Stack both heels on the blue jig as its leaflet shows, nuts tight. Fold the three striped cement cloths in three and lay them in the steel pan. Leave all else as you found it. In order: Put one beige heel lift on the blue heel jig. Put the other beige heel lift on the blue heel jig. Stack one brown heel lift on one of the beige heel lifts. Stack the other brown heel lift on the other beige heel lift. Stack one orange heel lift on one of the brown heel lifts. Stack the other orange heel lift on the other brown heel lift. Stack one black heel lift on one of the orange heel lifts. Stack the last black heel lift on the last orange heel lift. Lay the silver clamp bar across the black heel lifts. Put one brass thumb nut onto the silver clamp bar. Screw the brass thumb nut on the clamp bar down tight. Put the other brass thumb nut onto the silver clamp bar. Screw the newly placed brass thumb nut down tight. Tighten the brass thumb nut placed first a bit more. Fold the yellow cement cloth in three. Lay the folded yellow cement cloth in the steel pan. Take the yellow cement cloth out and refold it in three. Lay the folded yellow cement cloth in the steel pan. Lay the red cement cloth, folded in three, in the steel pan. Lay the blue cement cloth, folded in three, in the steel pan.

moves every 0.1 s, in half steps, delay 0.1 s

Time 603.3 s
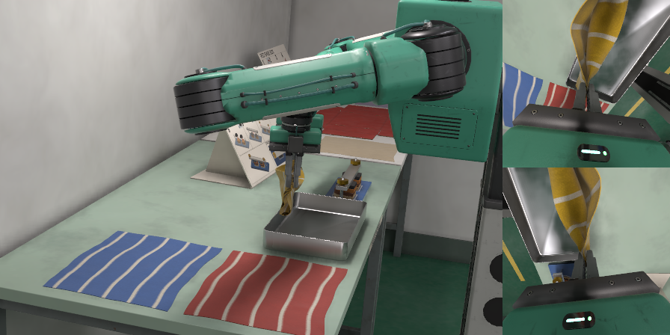C515 R542621699500600500403500523004e575563787 L533619652500600500600500491005e487559572

R518500495 L504500496500510500500
R506500497501504499500
hold
R500498497500500500500
hold
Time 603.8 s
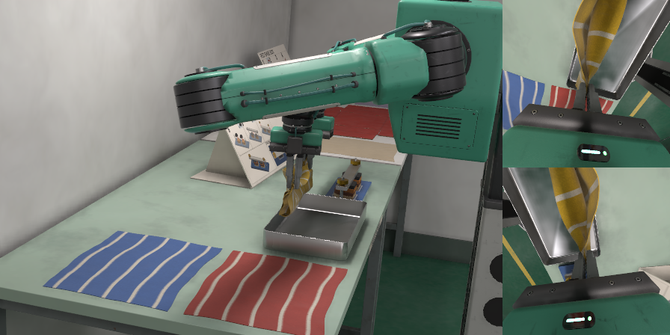C515 R545621699500600500404500529004e576563786 L533619652500600500599500485005e486559572

hold
hold
R503512497 L503512497
R506528497 L504528496
R506544497e504516496 L505546494
R507556496e503518494 L505556494
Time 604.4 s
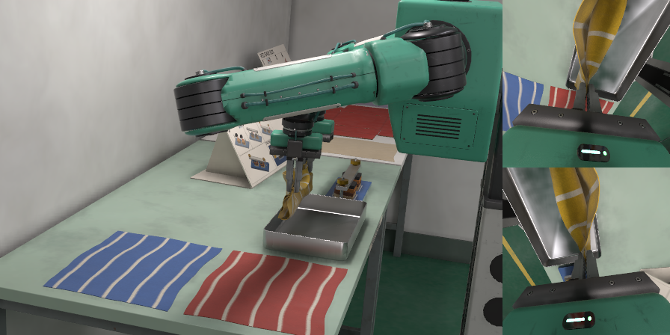C515 R546624698500600500404500529004e576565786 L533622651500600500599500485005e487561572

R511558494e505526491 L510558493
R514554494 L515556493
R521550492 L521550492
R525546491 L525546491
R529542489 L531542491
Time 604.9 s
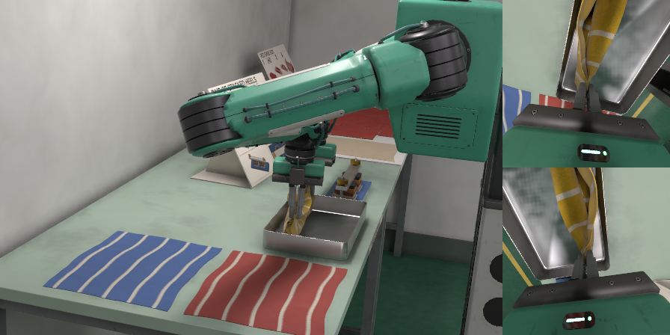C515 R549639697500600500404500528004e578572785 L536637650500600500599500485005e490570571

R532540489 L534540488
R535534489 L534534488
R534528491 L532526489
R525520491 L527518492
R518512495501500499500 L517510494
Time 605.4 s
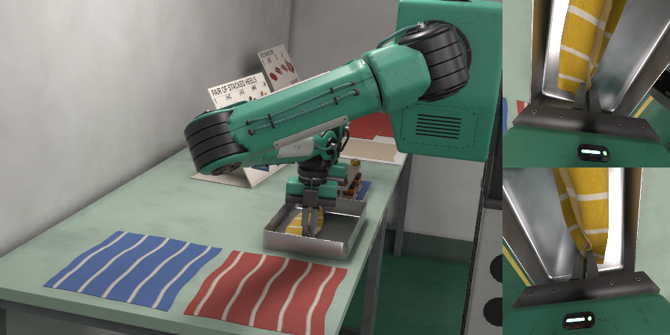C515 R557649694499600499404500529004e582578783 L544647648500600500599500485005e493577572

L510504495
R504504498
hold
hold
R507504498500500500510 L506500497500500500510
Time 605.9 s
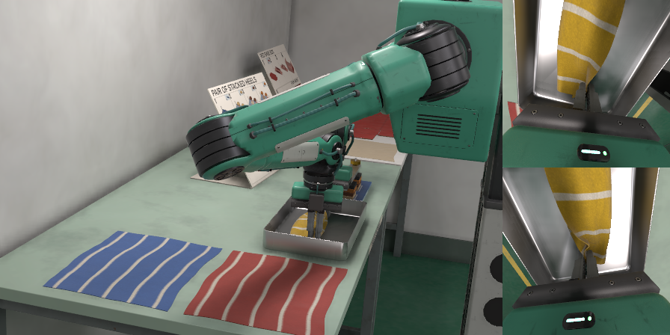C515 R559650694500600500404500528004e582579783 L547649647500600500599500485005e493579573

R513504495501500499524 L510500495500500500523
R515504495 L514498494
R515504495500500500518 L515498495501500501516
R518504495 L517498494
R518504495501500499512 L517498494499500501512
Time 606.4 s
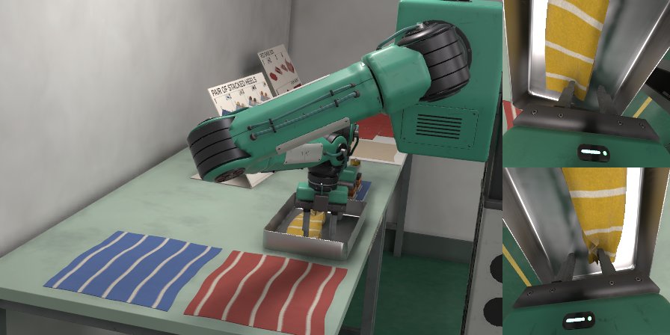C515 R562650693499600500404499528044e583581783 L550649646500600500599500485044e494580574

R517504494 L515500495
R513504495 L513500495
R510504498
R507504498 L504498498
hold
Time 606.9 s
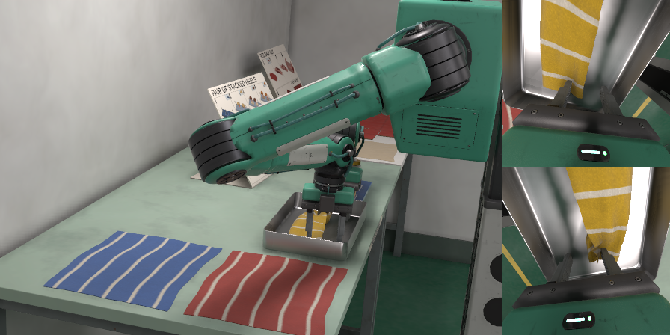C515 R565650692499600501404499528057e584582782 L552649645500600499599500485057e494581575

hold
hold
R503494500e496484502 L501490499e501492493
R503478500e496468502 L501474499e501476493
R501460499e499456501 L501458499e500458494
R503448497499500499500e499452501 L503448497e497450497
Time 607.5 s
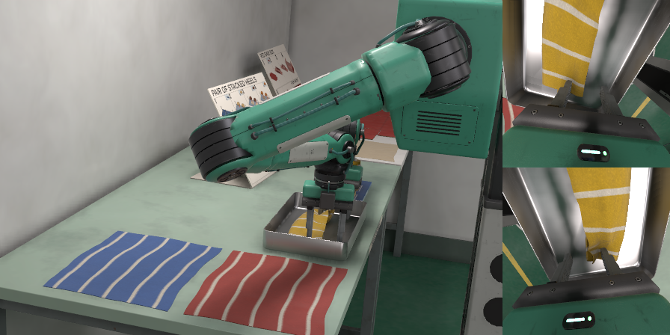C515 R565648692499600500404499528056e583579782 L552646645500600499599500485057e495579575

R501442499e497450503 L501442499e496448499
R501450499e497454500 L501450499e497454497
R500458497e499458499 L501458499e500458497
R500470497e500462497 L501472499e503462494
R501484499 L501486499
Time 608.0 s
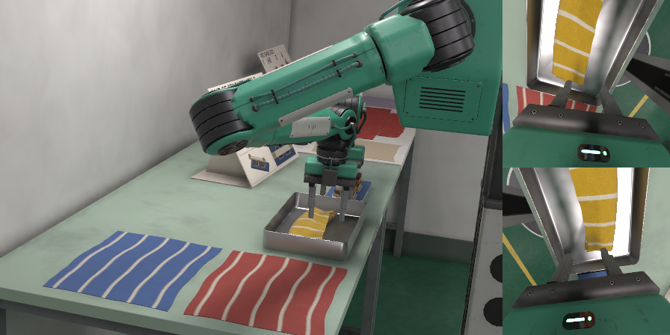C515 R565634692500600500404500528056e583564782 L552632645500600500599500485057e494565575

hold
hold
hold
hold
R499498499500508500500 L499498499500494500500
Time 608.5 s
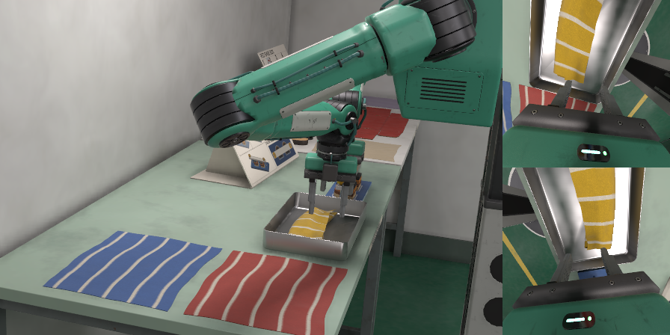C515 R565633692500600500404500528056e584564782 L552631645500600499599500485057e495564575

R497500500500516500497 L497500500500488500500
R494500500500524500500 L493502502501478499500
R494502500501530501500 L490502505501472499497
R493502502501532501500 L489502503500470500500
R492500500500532500500 L489502503499470501500
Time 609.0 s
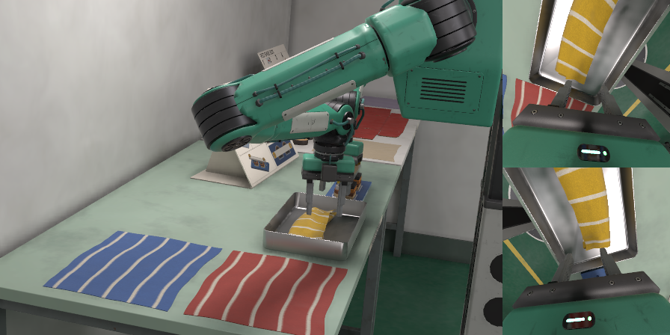C515 R563634693500600500412500547053e585565782 L550632646501600500600499502054e496567572

R493500502500534500500 L490502505501470501500
R492502503500534500500 L490502505501470501500
R490502502500532500500 L489502503500470500500
R492502500500534500497 L489502503500470500497
R492500500501534501500 L489502503500470500500
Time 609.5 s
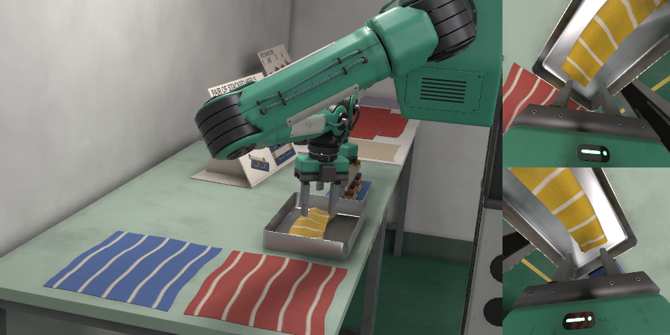C515 R561634693500600500428500569053e587567782 L547633648500600500596500528054e497569570

R493500502501532501500 L490502505500470500500
R493502502500532500500 L490502505500470500500
R490504502500534500495e503504500 L489504503500470500500
R490506502501534501500e501504499 L487506505501470501500
R492508500501532501500 L489510503501470501497e514520488
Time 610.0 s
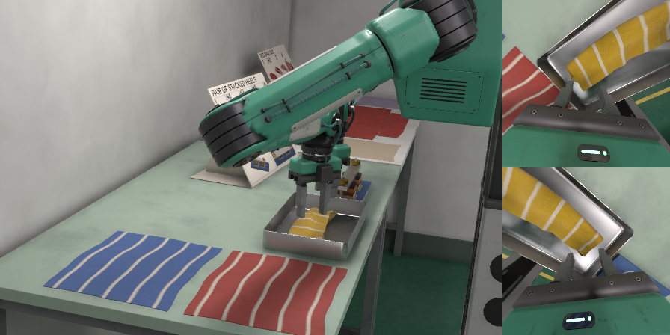C515 R558635694500600500453500588048e589569781 L544634649501600500584500554051e499572568

R493510502500532500500 L489512503500468500500
R493510502500534500500 L489510503500468500500
R490510502500534500500 L490510505500470500500
R492512500500534500497 L490510505500470500500
R492510500500534503500 L490510505501470501500
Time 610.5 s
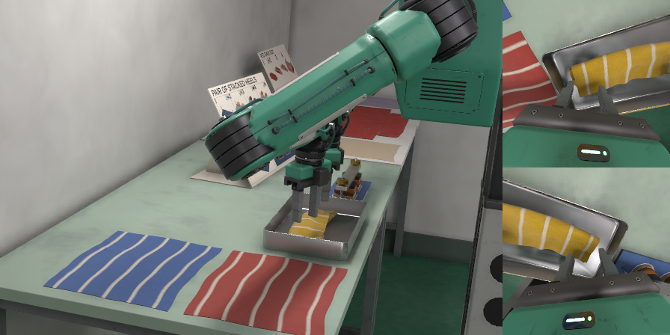C515 R555639695501600500486500599047e592573780 L540637651501600500563500577048e503578566

R493510502501532501500 L490512505501470501497
R492510503500532500500 L490512505500470500500
R493510502500534500500 L487512505500470500500
R493512502500532500500 L489512503500472500500
R492516500501528501500 L492514503500474500500
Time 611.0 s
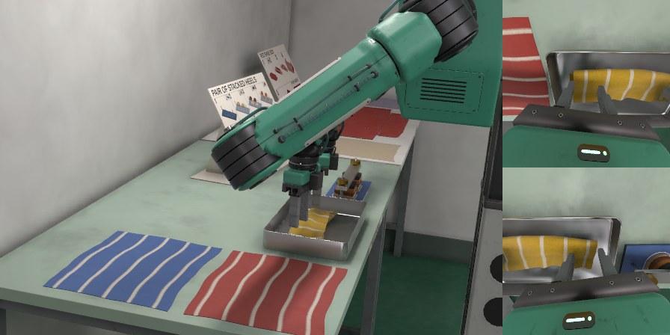C515 R553641696500600500514500599045e594575779 L538640652500600500542500591045e506581565

R494524500501518501500 L496524502501482501500
R497530500500510500500 L499532501501492501500
R500530500 L499532499
R501524499 L501524499e511512497
R501516499500500503497 L503516497
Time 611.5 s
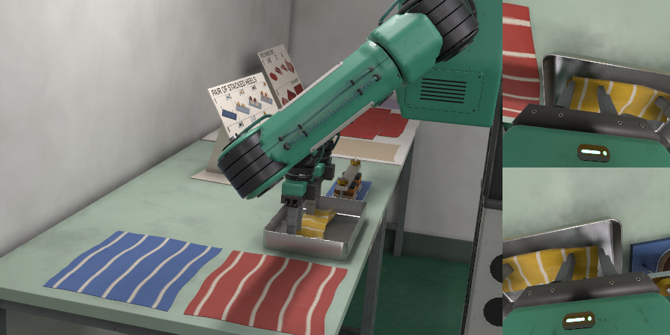C515 R551649696501600500529500596045e596579777 L536648653500600500529500596045e509585565

R501512499 L501512499
R503510500 L500508497
R503512503501500499500 L500506497
hold
hold
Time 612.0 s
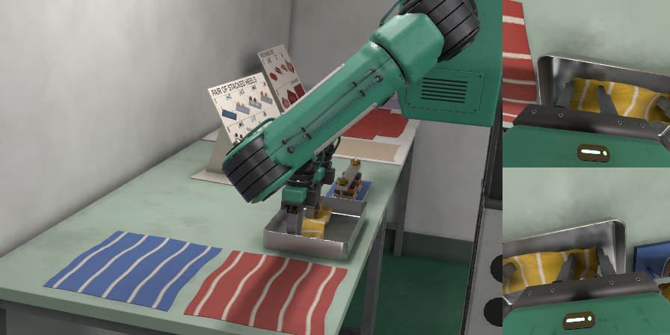C515 R551650696499600499529501596042e596579777 L536650653500600501529499596045e510585564

R504502501e490498499
R503492500
R500490494
R498490490
R500496489 L501504499500498500500
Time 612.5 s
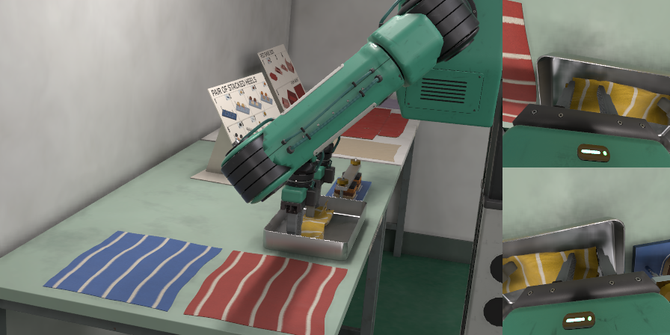C515 R551649696500600499529501596042e595579777 L536650653500600500529499596045e510585564

R498502490
R500508494
R501510499
hold
R501504499
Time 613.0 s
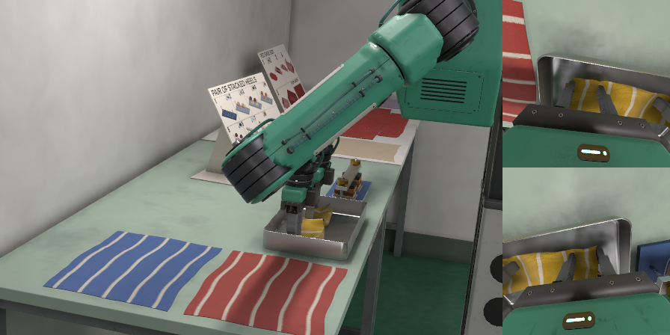C515 R551650694500600500529500596042e594580775 L536650653500600500529500596045e510585564

hold
hold
R503504500501500499503
R503504500501500499497 L501502499500500500494
R500502497
R500502497501500501494 L501502501500500500495
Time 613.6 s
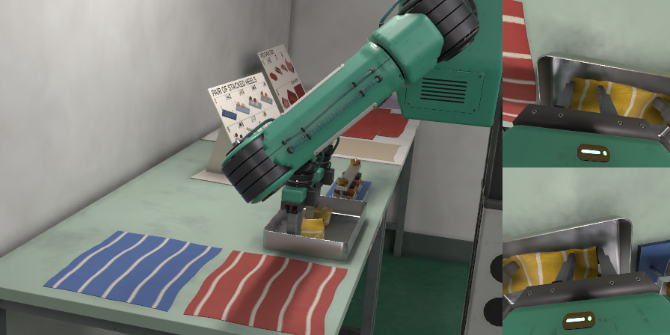C515 R551650694500600499529500596039e594580775 L536650653500600500529500596039e510585564

R500502494 L502502504
R501502496503500500494 L503502506500500500494
R500502494
R500502494500500500494 L503502503501500501494
R500502494500500500500 L503502503
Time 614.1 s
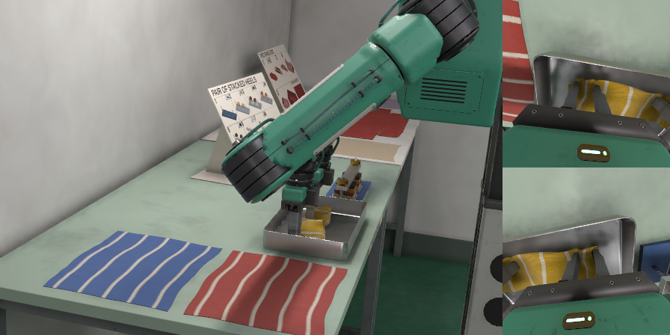C515 R551650693500600500529500596028e593581774 L536650654501600500529500596028e510586566

R501504496501500499494 L503502503500500500494
R500504494 L502502504
R500502494501500501494 L502502504500500500494
R500502494 L502502504
R500502494500500500496 L504502504500500500496
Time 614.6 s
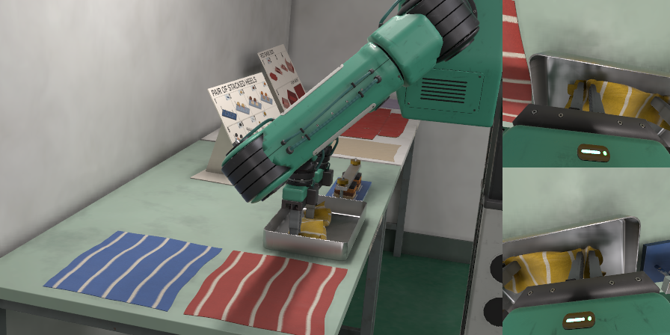C515 R550650691500600500529500596011e592582773 L537650656500600500529500596012e510586567

R500502494 L504502504
R500502494 L503502503
R501502493 L503502503
R500502492 L502502504
L503502503501500501495
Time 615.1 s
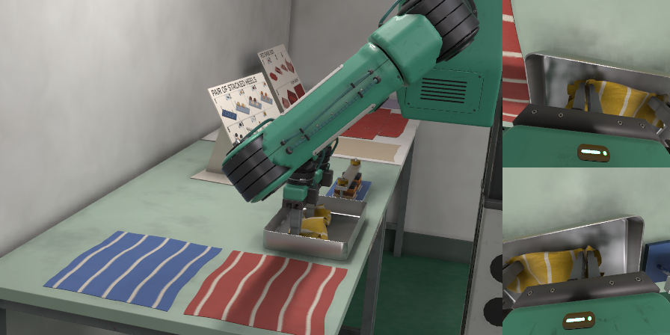C515 R550650690500600500529500596007e591582773 L537650657501600500529500596006e510586568

hold
hold
hold
hold
L500502494500500500510
L500502492500500500515
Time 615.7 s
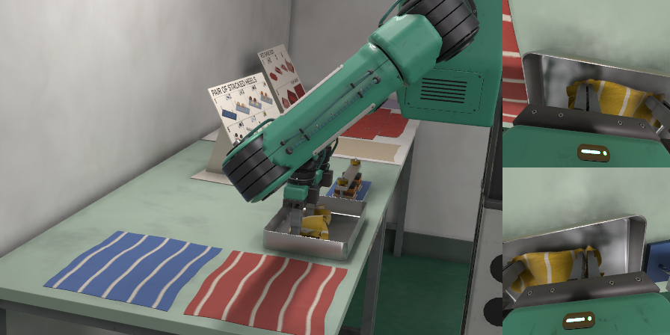C515 R550650690500600500529500596007e591583772 L537650657500600501529499596008e510586569

L498502490
L497500489500500500510
L498500487
L500500489500500500510
L498500490
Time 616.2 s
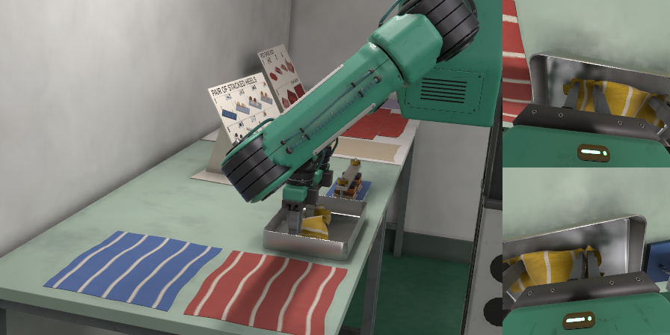C515 R550650690500600500529500596007e591583772 L537650655500600501529499596037e510586566

L498500490500500500507
L498500490
L500498492
L498494493
L500490494
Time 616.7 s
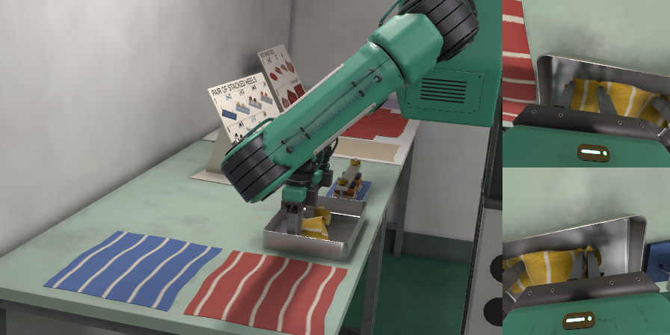C515 R550650690500600500529500596007e591583772 L536649653500600501528499596044e510585564

L500486494
L500484494
hold
L501496499
L501498499
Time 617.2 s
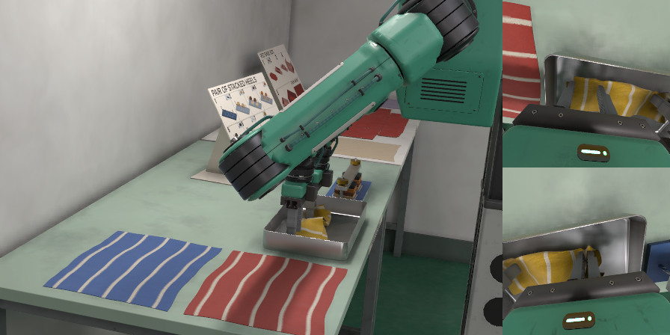C515 R550650690500600500529500596007e591583772 L536647652500600501529499596044e509584563

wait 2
L503502494503500500500
L503504489504500498503
L501506487504500498500
L501506490
L503508494503502500500
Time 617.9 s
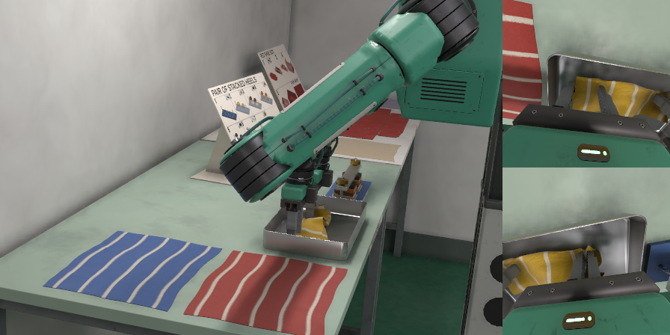C515 R550650690500600500529500596007e591583772 L536648651501600503528497596047e509584561

L501510499
L501510499
L501508499
hold
L501502499500498500497
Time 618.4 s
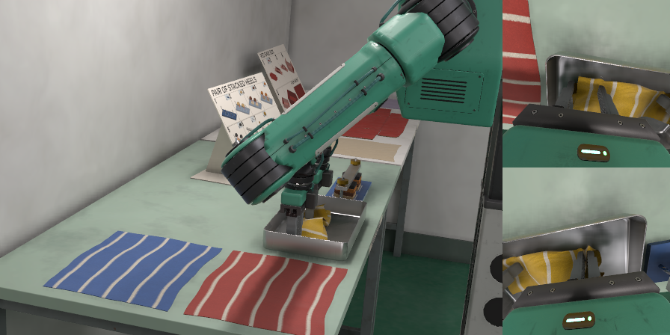C515 R550650690500600500529500596007e591583772 L536650650501600504529496596047e510584559

hold
L501502499500500500500
hold
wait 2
L501502501500500500497
L503502503500500500490
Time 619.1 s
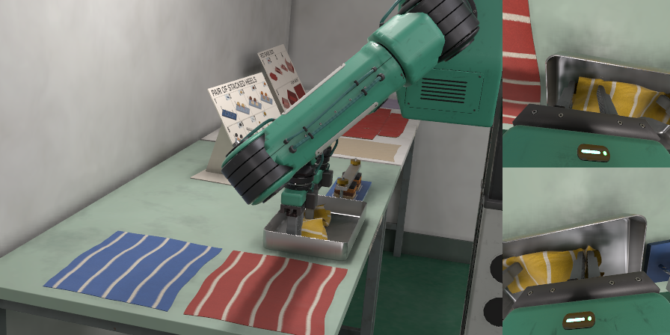C515 R550650689500600500529500596007e591583772 L536650650501600504529496596043e510584560

L503502503
L503502503500500500495
L502502504
L502502504500500500494
L502502504
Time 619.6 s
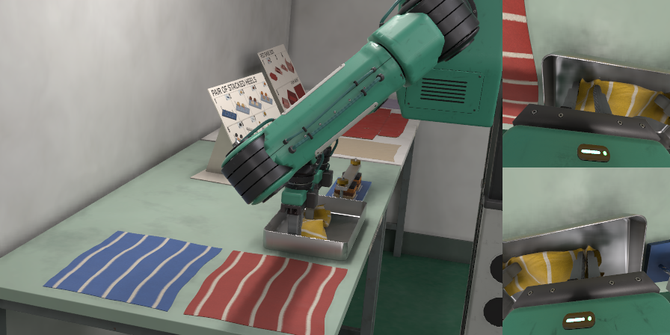C515 R550650690500600500529500596007e591583772 L536650652502600504529496596024e510585561

L503502503499500501494
L504502504
L503504506500500500494
hold
L503504503500498500495
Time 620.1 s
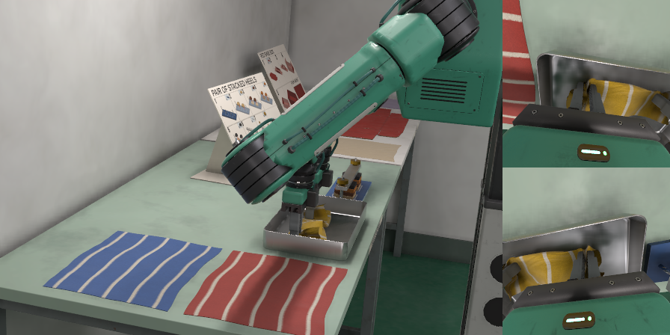C515 R550650690500600500529500596007e591583772 L537650653502600504529496595013e510585562

L503504503
L502504504500500500495
L502504504500500500495
L502504504500500500495
L503504503500500500495
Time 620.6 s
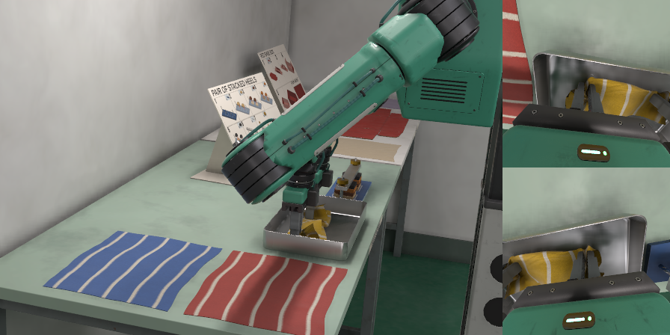C515 R550650689500600500529500596007e591583772 L537650654502600504529496596009e510585564

hold
hold
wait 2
R503494500 L503494497499500501500
R504484498 L504484496
R507470498 L506470497496500502500
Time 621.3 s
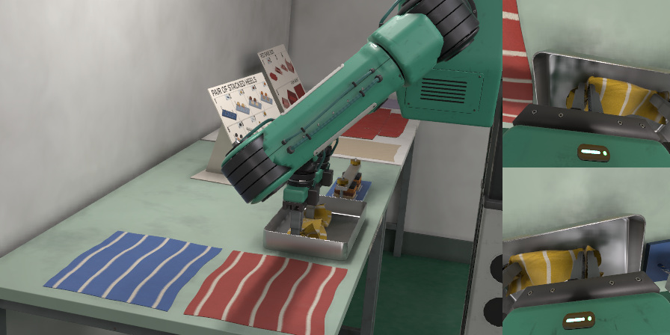C515 R550649690500600500529500596006e591583772 L537649654501600503529496596008e510585564

R510458498500500500495 L508460494496500502500e493494507
R515452495 L513452493496500502500e493494504
R520452494 L519452488
R525450491 L527448489
R531448491 L531448488
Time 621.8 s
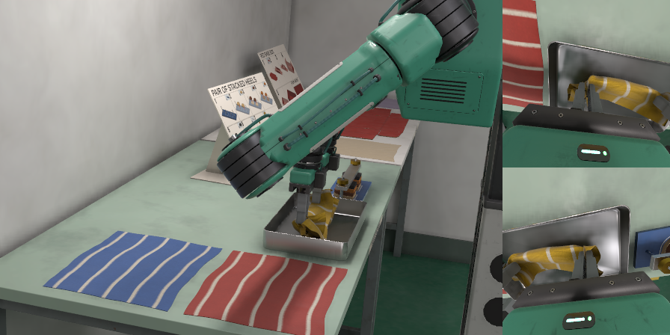C515 R554636689500600500529500596003e591580774 L541636652500600501529499596008e508583565

R534448491 L532448489
R532450489 L532450489
R531452488 L529452489
R529454489 L528454491
R524464489e486496498 L524462492
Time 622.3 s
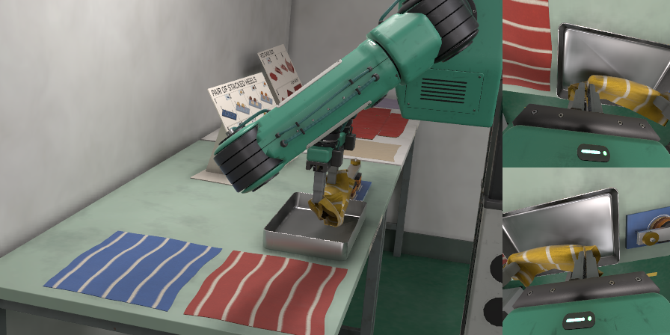C515 R561624687500600500529500596003e590580775 L548624650500600501529499596008e506582567

R518474492 L517472494e489488512
R510486495 L510486495e490486507
hold
hold
hold
hold
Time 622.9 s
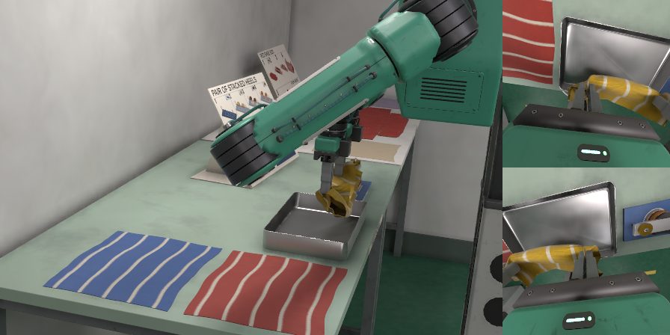C515 R564620686500600500529500596003e589579774 L551620649500600500529499596008e505580570

R497508500 L499508499
R492520503 L497520500
R485534505 L493536502
R479544505 L490546502
R476548505 L486548503
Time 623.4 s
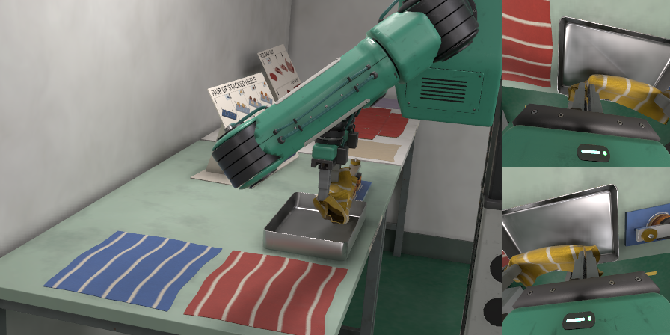C515 R561626687500600500529500596003e590579775 L550626649500600500529500596008e505581569

R475548506 L485546505
R475546506 L480546506
R475542506 L476544505
R473538508 L473540505
R473536508 L472536506
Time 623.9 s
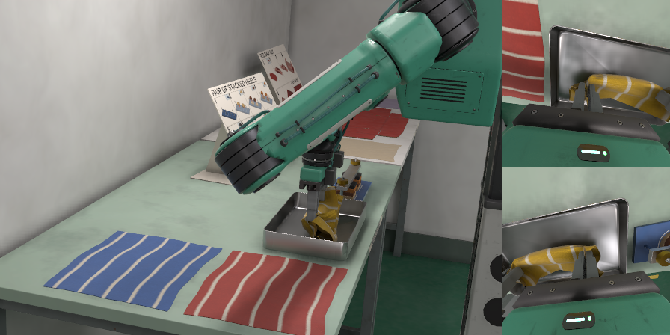C515 R554639689501600500529500596003e591581774 L543639651500600500529500596008e507582566

R473532508 L473534508
R473530508 L473532508
R475528506 L476528505e504506498
R478524506 L479522505
R485516505 L486516503
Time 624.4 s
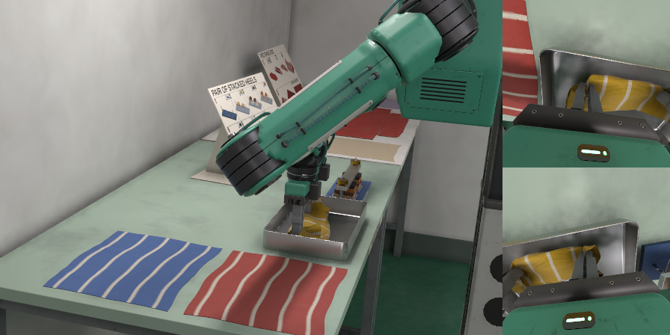C515 R546648691500600500529500596003e590582773 L537647654501600500529500596008e508583566

R492508503 L490510502
hold
R500502500
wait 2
R503504500 L501504499
R503508500501500501510 L500506497500500500510
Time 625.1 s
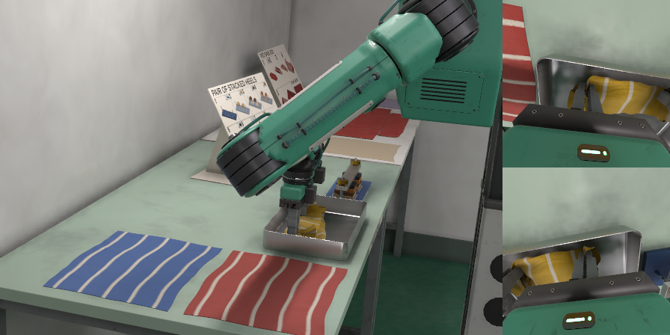C515 R545649691500600500529500596003e590582773 L535649654500600501529499596008e508583566

R503508503501500501507 L500506494500500500503
R504502504500500500507 L500502492500500500506
R504498507 L500500492
R504498507500500500515 L498500490500500500516
R504498507 L498498490
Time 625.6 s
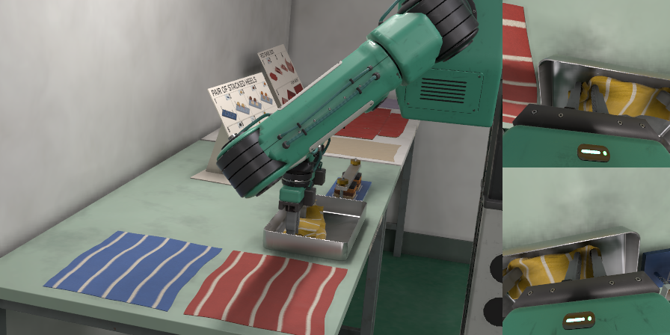C515 R545650693500600500529500596020e591581773 L535650653500600501529499596021e508583565

R506500508500500500510 L500498489500500500510
R506500508 L500500489
R504498507501500501503 L498500490500500500504
R502498504e496492504
R503496503 L501496496
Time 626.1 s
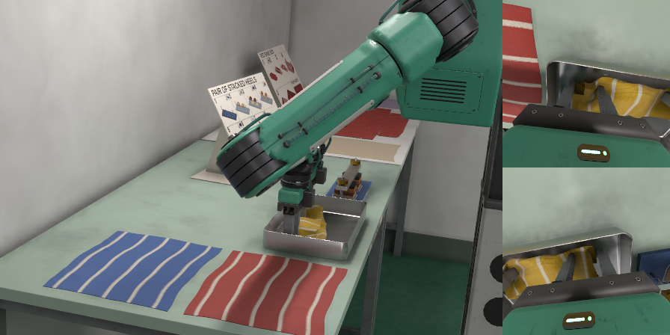C515 R546650695500600500529500596043e592580775 L534650650501600501529499596045e508582562

R501486501 L501486496
R501476499 L500476497
R500470497 L501470499
R501470499 L501472499
R503482500 L501482499
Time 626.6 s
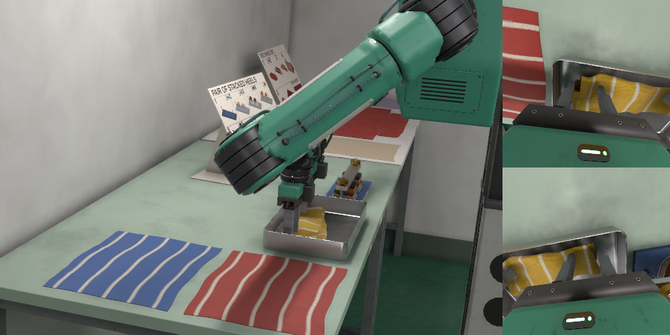C515 R546645695499600500529500596043e591578776 L534645650501600501529499596045e506580562

hold
R501498499
hold
L501498499
R501498499500492500500 L503496500500506500500
R503496497500484500500 L504496498500514500497
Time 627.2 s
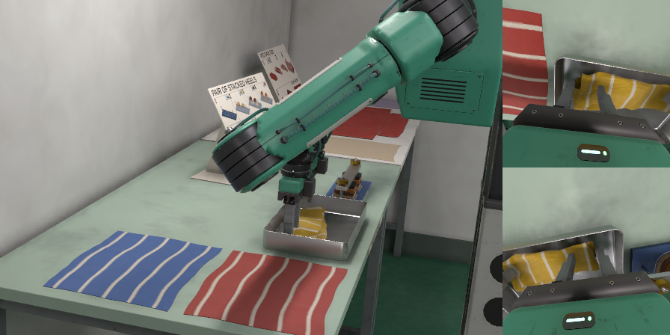C515 R546644695500600500528500596043e591578776 L534644650501600500529499596045e506580562

R503494497500476500500 L506494500500522500500
R503494497500468500497 L507494498501528501500
R504492498500464500500 L508494500501530501500
R506492497500464500500 L507494498500530500500
R506492497500464500500 L508492500500532500500
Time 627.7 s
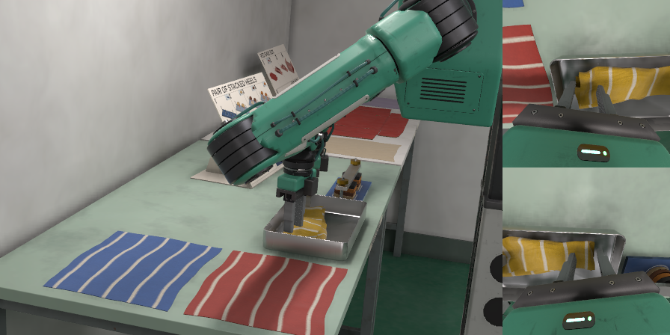C515 R547642695500600500498500600040e589575778 L535642650500600501553499585042e503576564

R504494496500464500500 L508492500500532500500
R504494496501464499500 L507492498500530500500e492490509
R503492497501464499497e482484505 L507494498500530500497e493492507
R504492498500464500497e483480506 L507494498500530500500
R504492498500466500500e489484506 L507492498500530500500
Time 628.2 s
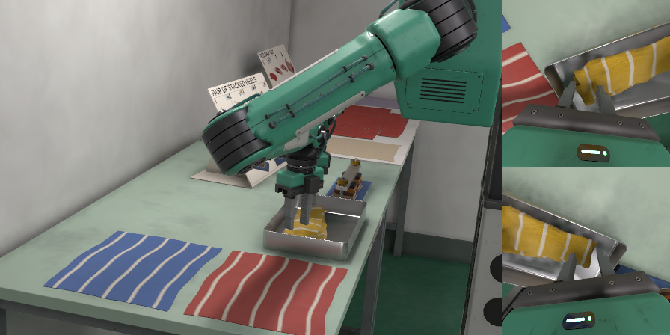C515 R548641695500600501468499595037e586572778 L537641650500600500573499568042e501574565

R506494497500466500500 L508494500500530500500
R504494496500464500500 L508494500500530500500
R506498497500464500500 L507496498501530501500
R503498497500464500500 L507500498501532501500
R503500497500464500500 L507500498500532500500
